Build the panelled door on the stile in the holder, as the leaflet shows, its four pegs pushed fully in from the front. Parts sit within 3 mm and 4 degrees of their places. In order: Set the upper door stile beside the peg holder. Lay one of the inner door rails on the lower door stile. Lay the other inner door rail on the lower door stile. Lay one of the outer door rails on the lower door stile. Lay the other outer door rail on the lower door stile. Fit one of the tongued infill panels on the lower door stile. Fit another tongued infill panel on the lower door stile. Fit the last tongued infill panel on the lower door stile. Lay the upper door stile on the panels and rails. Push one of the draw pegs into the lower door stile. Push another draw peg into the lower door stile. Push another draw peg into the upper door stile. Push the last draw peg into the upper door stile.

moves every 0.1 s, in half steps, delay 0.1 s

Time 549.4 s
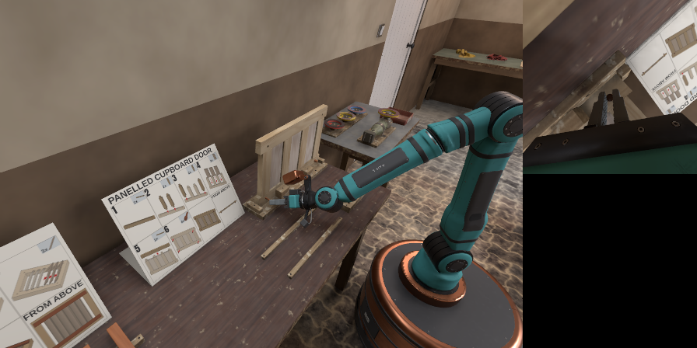C535 R514682460417541538444450434012

R490496510
R490496510
R490498512
R490498512
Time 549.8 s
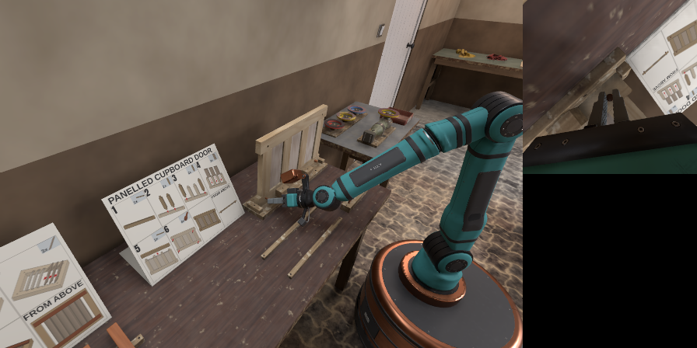C535 R512682461417541539444450434012

R490498512
R490496512
R490496512
R490496510
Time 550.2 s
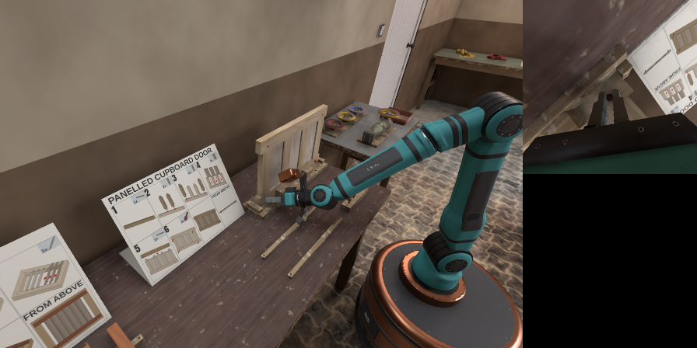C535 R511682463417541538444450434012

R492496508
R496496504500500500511
hold
hold
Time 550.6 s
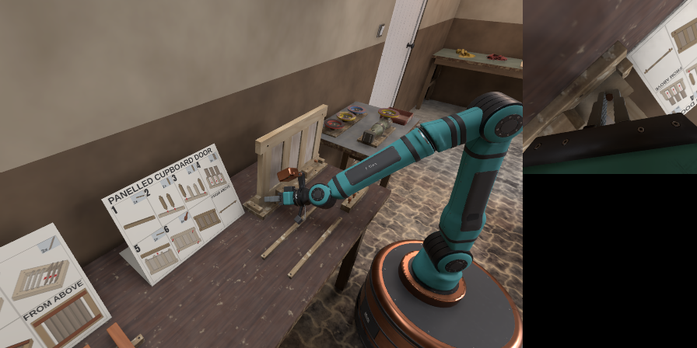C535 R510682463417541538444450434022

hold
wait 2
R512496492
R526496484
R552492477
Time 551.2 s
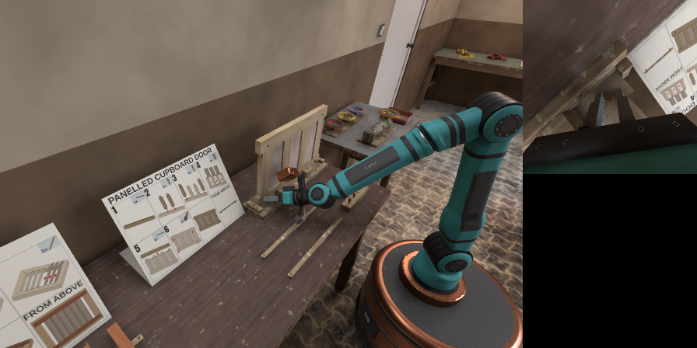C535 R509682464417541538444450434023

R576488479500502500500
R602482491494512500500
R620478507488522500504
R622476519478540500500
